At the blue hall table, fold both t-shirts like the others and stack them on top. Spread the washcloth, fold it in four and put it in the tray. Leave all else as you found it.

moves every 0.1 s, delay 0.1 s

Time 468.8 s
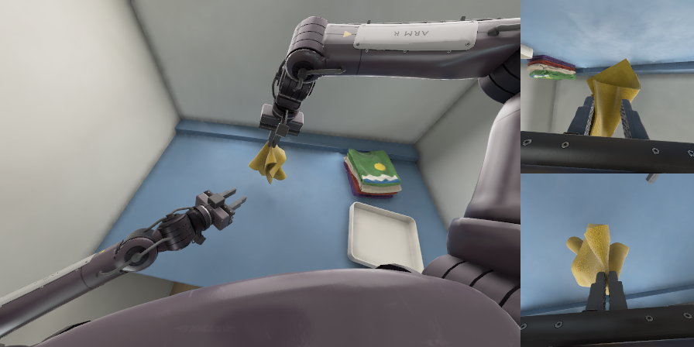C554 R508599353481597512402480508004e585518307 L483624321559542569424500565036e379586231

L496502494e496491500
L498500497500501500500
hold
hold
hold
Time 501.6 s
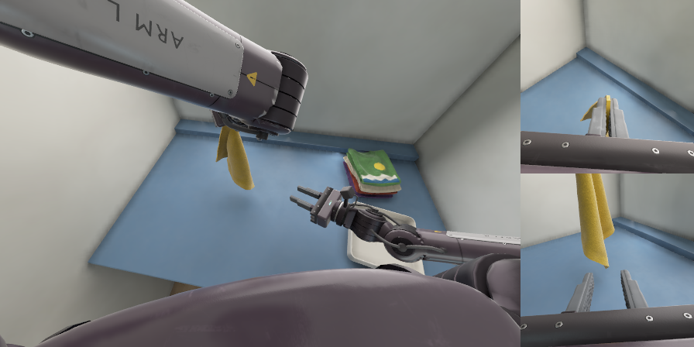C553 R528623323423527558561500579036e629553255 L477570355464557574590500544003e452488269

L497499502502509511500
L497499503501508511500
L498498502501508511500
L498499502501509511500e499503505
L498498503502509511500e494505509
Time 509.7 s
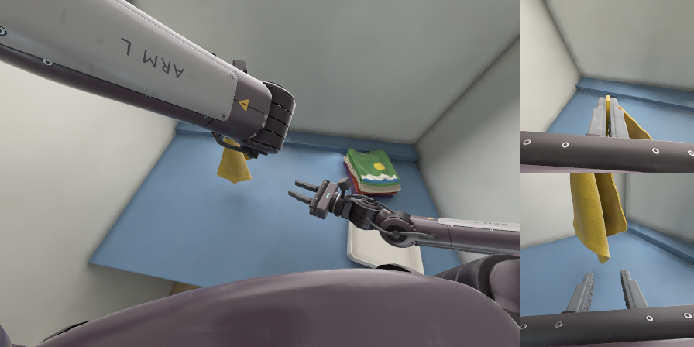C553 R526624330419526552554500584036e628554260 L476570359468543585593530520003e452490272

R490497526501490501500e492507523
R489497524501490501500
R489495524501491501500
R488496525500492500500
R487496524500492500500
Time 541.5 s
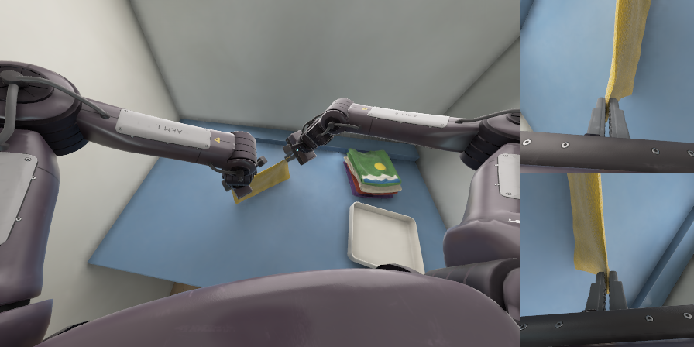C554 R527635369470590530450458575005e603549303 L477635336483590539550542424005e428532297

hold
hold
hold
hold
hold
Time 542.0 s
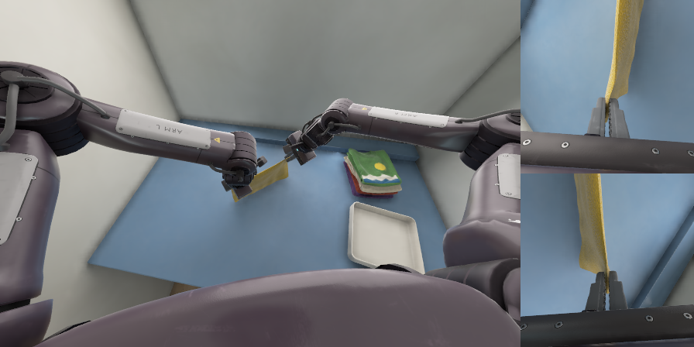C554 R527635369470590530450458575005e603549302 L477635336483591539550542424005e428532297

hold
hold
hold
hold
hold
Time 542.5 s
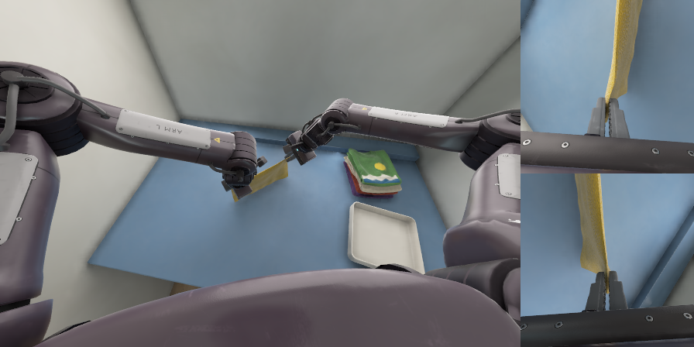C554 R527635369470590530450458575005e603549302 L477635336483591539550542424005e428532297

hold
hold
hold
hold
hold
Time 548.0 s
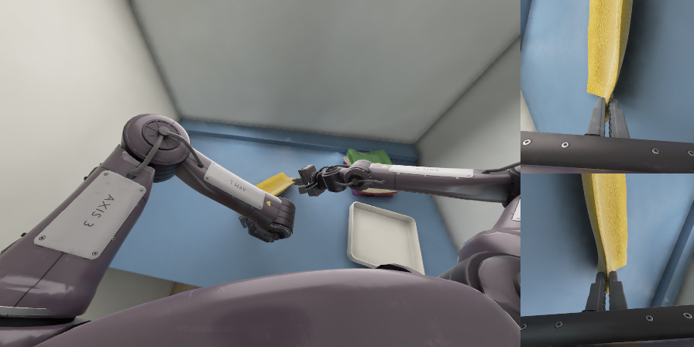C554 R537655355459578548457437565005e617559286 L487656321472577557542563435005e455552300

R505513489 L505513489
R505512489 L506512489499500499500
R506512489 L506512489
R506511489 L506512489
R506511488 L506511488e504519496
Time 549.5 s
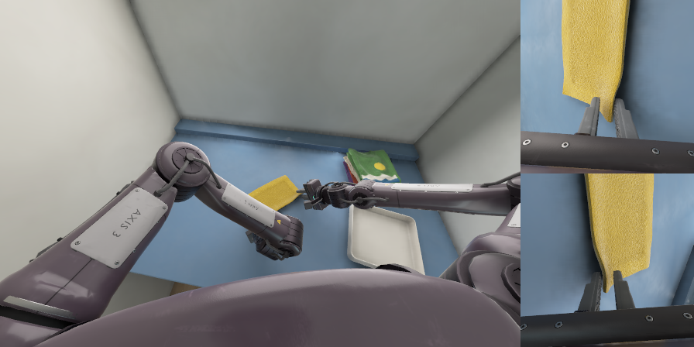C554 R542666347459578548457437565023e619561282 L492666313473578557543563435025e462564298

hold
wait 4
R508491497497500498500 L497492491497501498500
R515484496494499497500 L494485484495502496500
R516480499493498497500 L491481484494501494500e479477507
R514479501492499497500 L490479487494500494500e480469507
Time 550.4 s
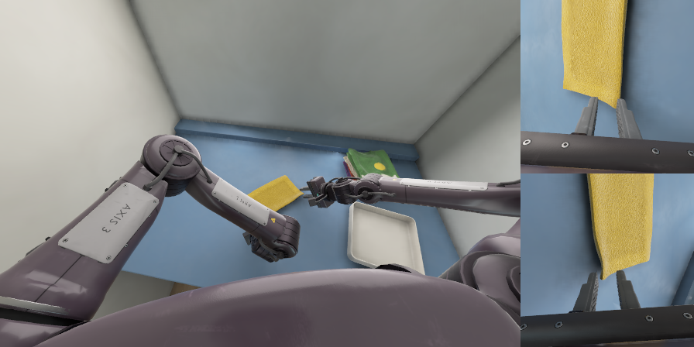C554 R546662346461581543455442568025e621559280 L490662309477581553544558431025e458561299

R510478504491499497500 L491478491493501494500e480463506
R505477506491499496500e497490508 L491479494493501494500e476463502
R502478506491499495500e494490514 L491479498492500494500e469471501
R499478507491500495500 L492478502492500494500
R496478507491500495500 L493478505492501493500
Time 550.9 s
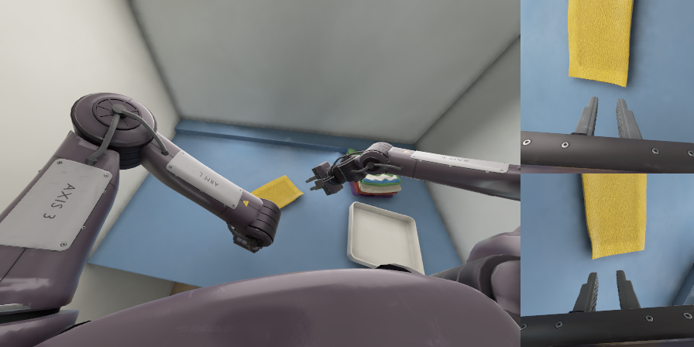C554 R550650349466590528450457575025e621554280 L486650306487590542550542424025e444543301

R494477508491499495500 L494478508492501493500
R490477509491499495500 L495478512492500493500e456489490
R488478509491500495500 L496479514492500494500e463494490
R491486506494500497500 L497487510495500496500
hold
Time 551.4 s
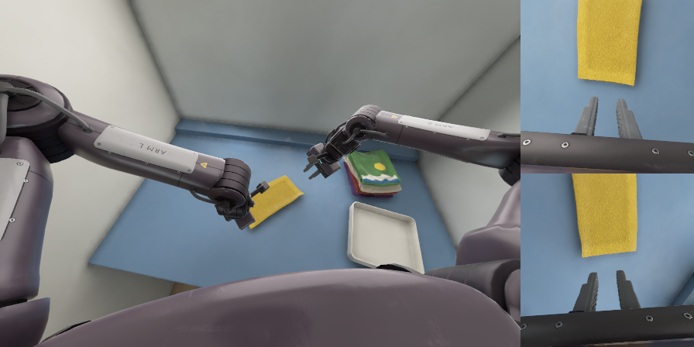C554 R546639354474596513447475581025e614549292 L484639313499596529553525419025e422535296

L500499498
hold
hold
hold
hold
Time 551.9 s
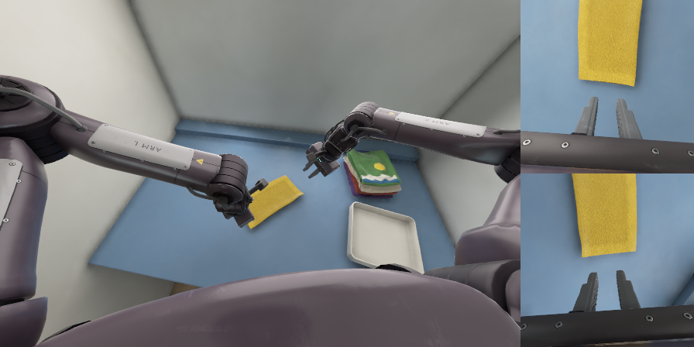C554 R546639354474596512447476581025e612549294 L483639313499596528553524419025e420535296

hold
B500500497
B501500489
B503500477
B505499464
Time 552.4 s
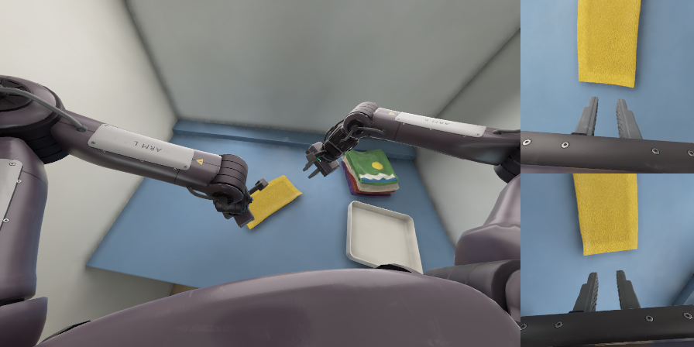C554 R546639354475596512446476581025e612549295 L484639313499596528553524419025e420535295

B506499453
B507499444
B508498437
R499498498 B509498431
B510498426
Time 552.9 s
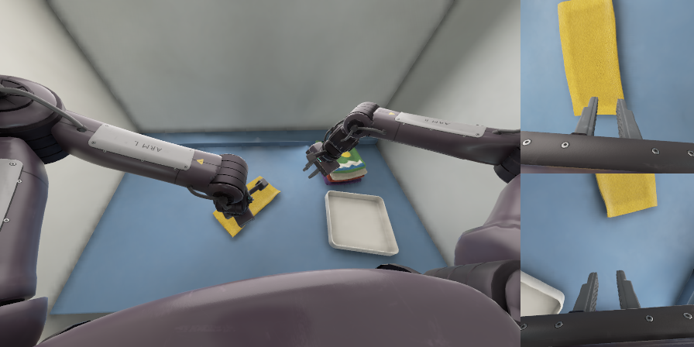C554 R547639354475596512447476581025e611549296 L484639313499596528553524419025e419535293

B510498424
B510498424
B509499427
B508499431
B508498438
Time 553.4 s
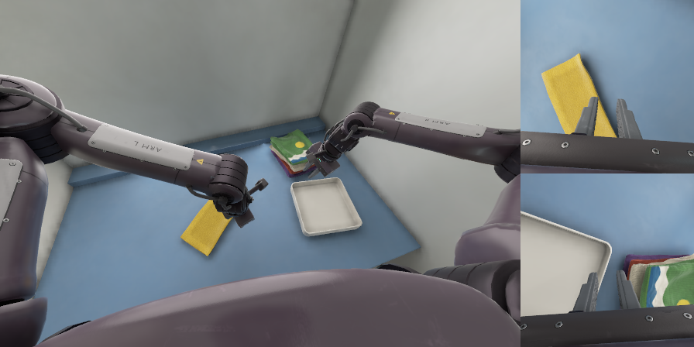C554 R546639354474596512447476581025e610549295 L483639312499596528553524419025e418535293

B507498446
B506499455
B504500465
B503500477
B501500490
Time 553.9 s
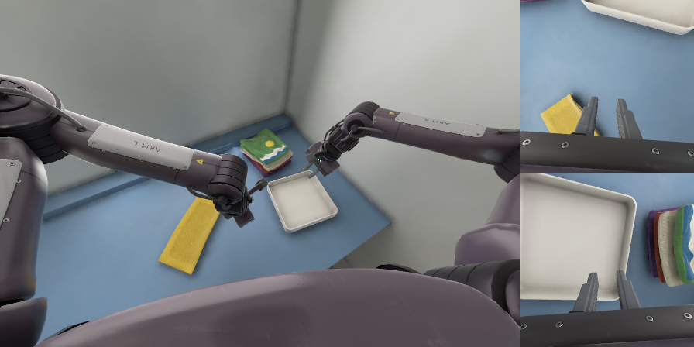C554 R546639354474596512447476581025e611549294 L483639312499596528553524419025e419535295

hold
hold
hold
hold
R494499497499502500519 L493500499499493498519
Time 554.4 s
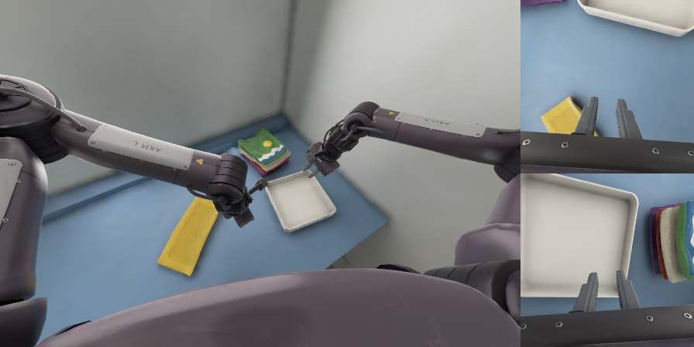C554 R546639354474596512447476581025e612549294 L483639313499596528553524419025e420535296

R489499495498504499500 L485500498498485496500
R485499494497504499500 L481500498498482496500
R484499493497504499500 L481499498498482496500
R484500491497505499500 L483499498498483496500
R483500490497505499500 L484500498498483496500
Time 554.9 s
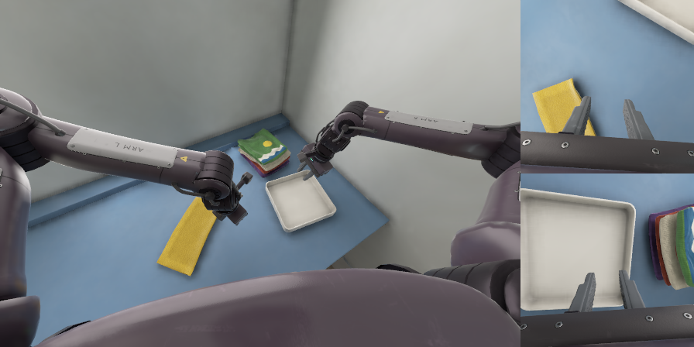C554 R540639352476597509452480585039e610549297 L476639312498597524575517436044e413537293

R482500490497504499500 L483500498498483496500
R480500489497504499500 L481500498498483495500
R479500489497505499500 L481501498497482495500
R478500488497504499500 L481501498497482496500
R478500487497504499500 L481500498498483496500
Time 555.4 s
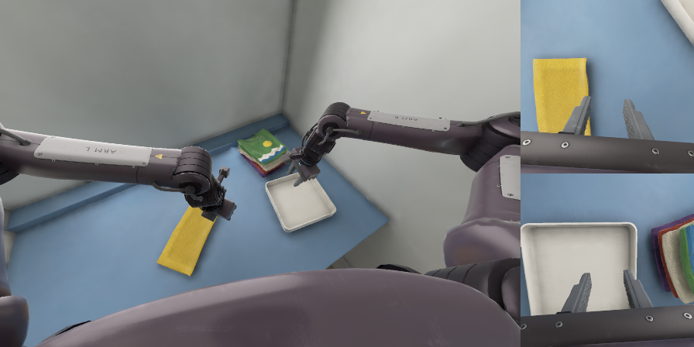C554 R530639346479598506460486590044e604550302 L466639312500598519593507464044e402539287

R477500487497505499500 L481500498498483496500
R476500486497505499500e482499513 L481500497498483496500e483501486
R476500486497504499500 L481501497498483496500e484502486
R476500486498504499500 L481501498498483496500e484503485
R475501485498504499500 L481501498498483496500
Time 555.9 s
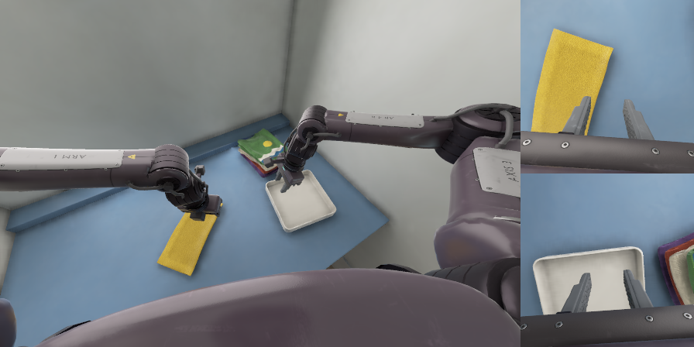C554 R517640339481598502467492594044e596550308 L456640311502599515600499496044e392540280

R474501484497506499500 L480500498497482496500
R473501484498507500500 L479501498497482497500
R471502482498508500500 L478502497497483497500
R468503480498509500500 L477502497497483497500
R466505478499509500500 L476503497497483497500
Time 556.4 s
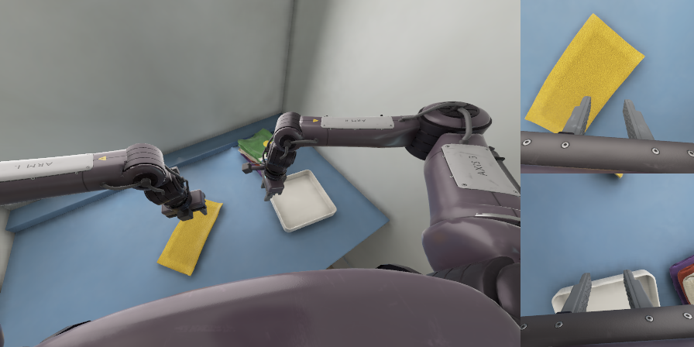C554 R502641330482598500480496598044e585553314 L445640310504599511595493529044e384542270

R465505477499508500500e468507510 L476504497497483497500
R464506477498508501500e465506509 L476504497497482498500
R464506477499509501500 L478505497497482498500
R465506477499509500500 L481505498497483497500e493502487
R465506478498508500500 L484505498497483497500e495502490
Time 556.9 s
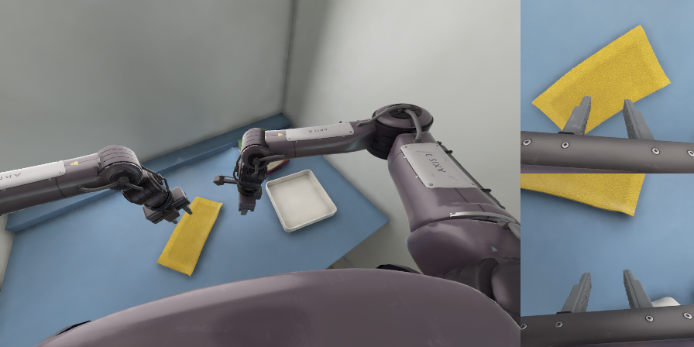C554 R483644318482598501496499600044e568557319 L432643309507600507580491560044e378545259

R466506480499508501500 L488505498496483497500e497504494
R468506482500509501500 L491506498495483497500e499504498
R469506483500509501500 L492506498495483497500e499502499
R469506483500508501500 L493507497494484497500
R469507483500508501500 L494508497494484497500
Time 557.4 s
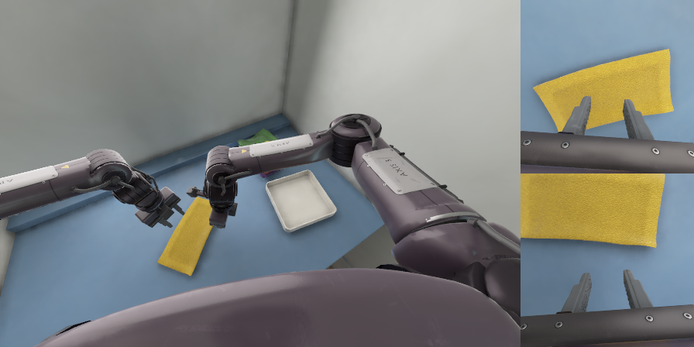C554 R464649308482598502513501599044e549563319 L426648308511599501555493583044e376548255

R470508485501508501500 L495509497494484496500
R470507486501508501500 L497509498494484496500
R472506487501508501500 L499509498494485497500
R483503491 L501505499497490498500
R496501496500501501500
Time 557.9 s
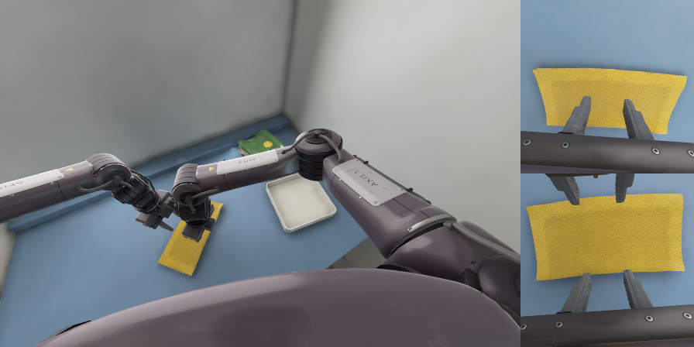C554 R448653301481598506527500596044e532568314 L424653307519598494529500596044e376551255

L502499499
R502499500
hold
R500499499
hold
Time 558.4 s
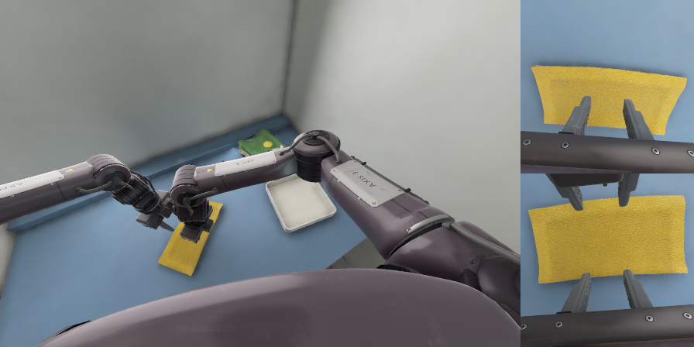C554 R447653300481598505528500596044e531569313 L423653307519598495528500596044e376551255

hold
R503499499 L502499499
R504499500 L503498500
hold
hold
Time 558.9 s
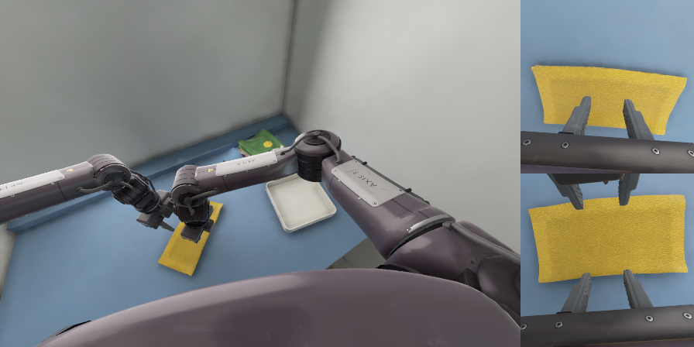C554 R448653300481598505527500596044e531569313 L424653308519598495528500596044e376551255

hold
R503510500500501498511 L500510501500500502511
R505520501499501496500 L499520502501500504500
R505523501499500496500 L499524502501501504500
R503523500499500497500 L500523502501501503500
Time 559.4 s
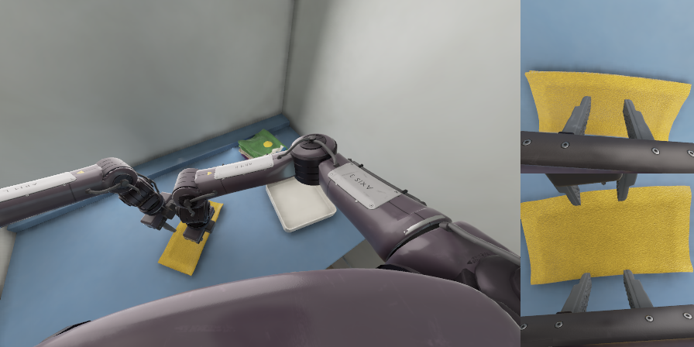C554 R449659301485599505528500596044e530570312 L423659308516599495528500596044e377553258

R501523500 L501523500501500502500
R500521499 L503521498
R501513499 L502512499
L501503499
hold
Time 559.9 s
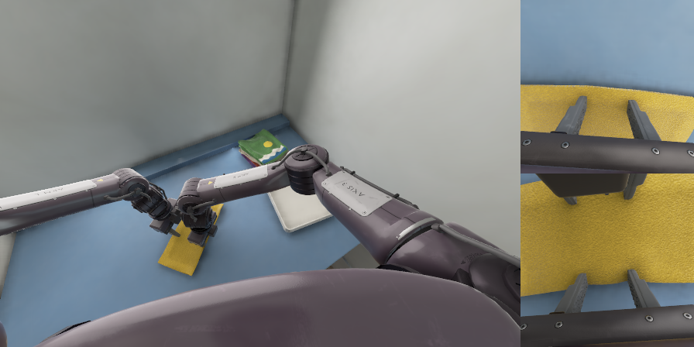C554 R449669301487599504528500596055e527576309 L424669309514599496529500596055e380557262

L501499499
hold
R500500500 L501500499
R500502500 L501501499
R501503499 L501502499
R501503499 L501502499
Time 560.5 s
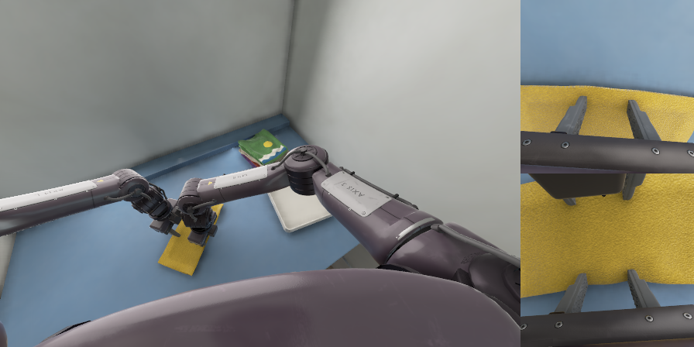C554 R449670301487599504528500596055e527576309 L424670309514599496528500596055e379558262

R501502499 L501502499
R500502499
hold
L501502499
R501502499
hold
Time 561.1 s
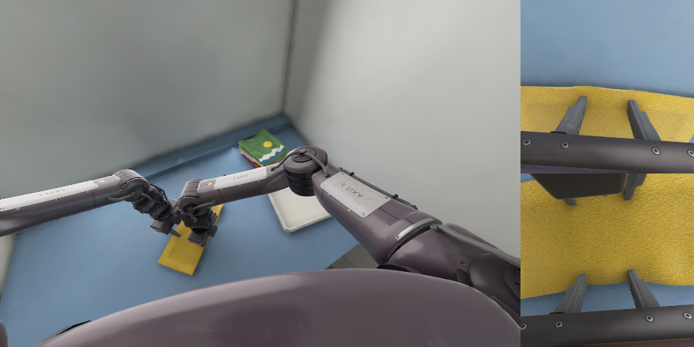C553 R448671302487599504528500596055e527576309 L423670309513599496528500596055e379558262

hold
hold
L502502499
R501503499
hold
hold
R501502499500500500497 L501502499500500500497
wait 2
R500503499500500499508 L501502499500500500496
R501503500500500499497
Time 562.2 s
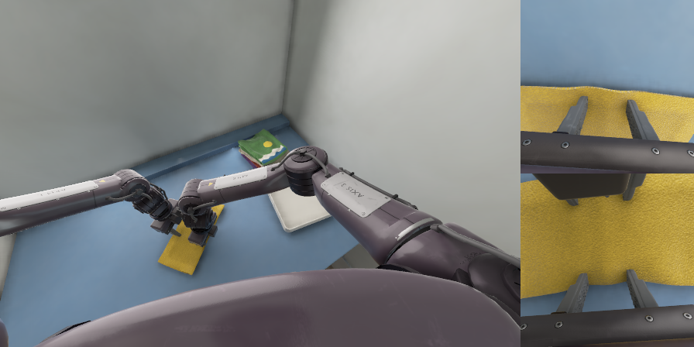C553 R448671302486599504528500596052e527576309 L423670309513599496528500596051e379558262

R501502499 L501502498499500500497
hold
R501503500500501500508 L501502499500500500497
R501502500500501500497
R501502499500500500500 L501502498500500500497
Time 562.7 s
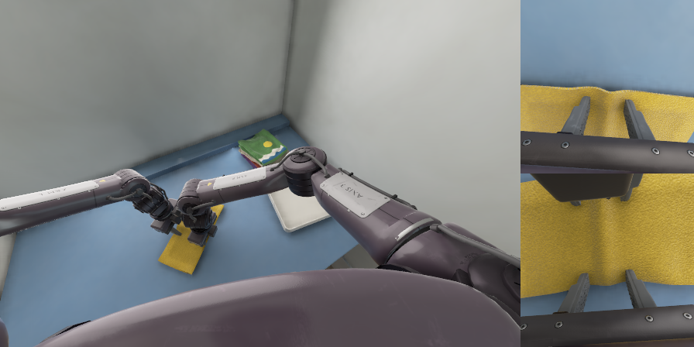C553 R448671302487599504529500596049e526576309 L423670309513599496528500596045e380558263

hold
R501503499 L501502498500500500497
hold
R501503500500500500497 L501502498499500500497
hold
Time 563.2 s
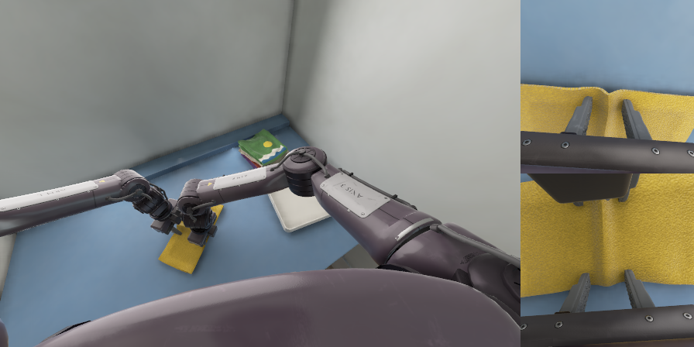C553 R448671302487599504528500596044e526577309 L424670309513599496528500596038e379558262

R502502500500500500497 L501502499500500500497
hold
R501503499500500500497 L501502499500500500497
hold
R502503500500500499497 L501502498500500501497
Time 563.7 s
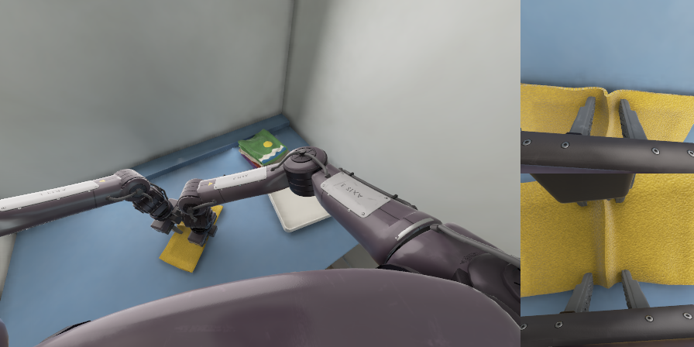C553 R448671302486599504528500596039e527577309 L424670309514599496528500596032e380558262

hold
R502503499500501500497 L500502498500500500497
hold
R502503500500500500497 L501503499499500500497
hold
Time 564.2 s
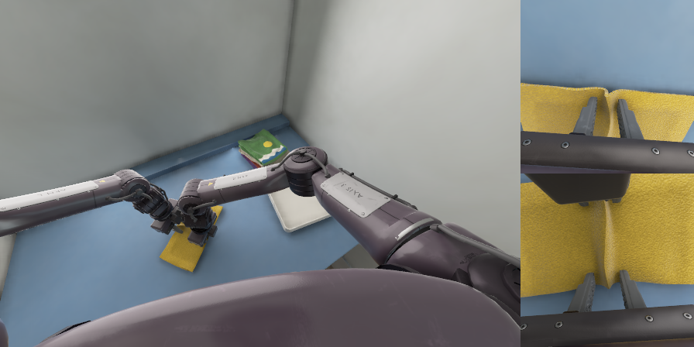C553 R448671302486599504529500596031e527577309 L424670309513599496528500596025e379558262

R502504500500500499497 L501502499500500500497
hold
R502503499500500499497 L500502498500500500497
hold
R502504499500500500497 L501502499500500500497
